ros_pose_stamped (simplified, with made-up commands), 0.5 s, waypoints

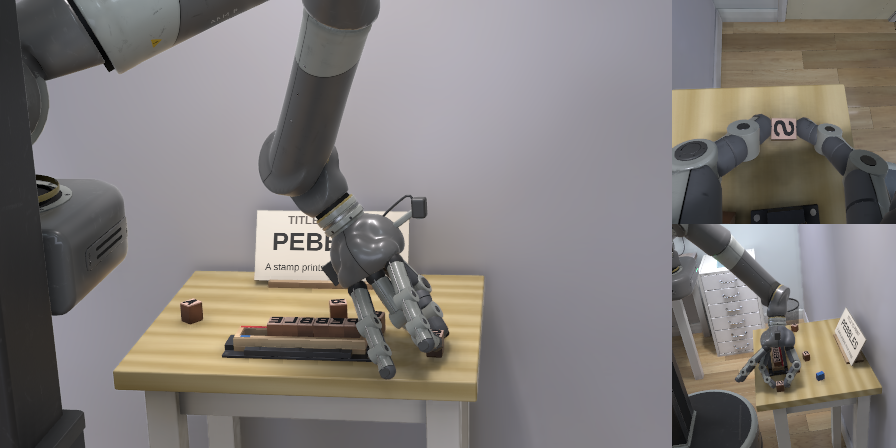R 440 -391 34, -9 -62 -78, -99 10 4, 20, tips 0 -23 176, 30 126 155, 0 20 179, -30 126 155. Camera -920 -499 587, 95 16 -29, 16 -99 -3
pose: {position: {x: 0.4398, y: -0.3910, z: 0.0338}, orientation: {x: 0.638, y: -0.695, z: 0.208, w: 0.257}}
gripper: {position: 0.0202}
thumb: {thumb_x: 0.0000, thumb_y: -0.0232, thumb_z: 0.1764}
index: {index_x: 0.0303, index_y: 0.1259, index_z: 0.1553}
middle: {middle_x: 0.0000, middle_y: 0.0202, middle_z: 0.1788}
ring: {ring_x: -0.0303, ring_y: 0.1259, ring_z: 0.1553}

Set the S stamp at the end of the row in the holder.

pose: {position: {x: 0.4388, y: -0.3850, z: 0.0518}, orientation: {x: 0.664, y: -0.670, z: 0.217, w: 0.249}}
gripper: {position: 0.0052}
thumb: {thumb_x: 0.0000, thumb_y: -0.0154, thumb_z: 0.1742}
index: {index_x: 0.0303, index_y: 0.1260, index_z: 0.1552}
middle: {middle_x: 0.0000, middle_y: 0.0083, middle_z: 0.1749}
ring: {ring_x: -0.0303, ring_y: 0.1260, ring_z: 0.1552}
